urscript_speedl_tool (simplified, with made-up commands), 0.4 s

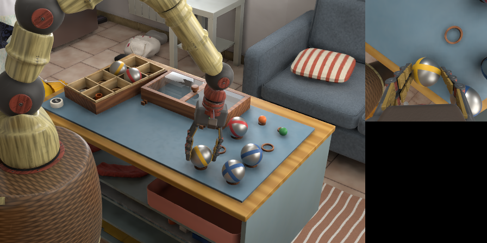R 55 986 1342, -17 99 0, 99 17 2, 69. Base. Camera 1045, 0 54 84, 100 0 0

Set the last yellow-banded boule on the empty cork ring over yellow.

speedl(in_tool([0.104, -0.090, -0.083, 0.00, 0.00, 0.00]), a=5)
rq_move(141)
set_base([0.000, 0.000, 0.000])
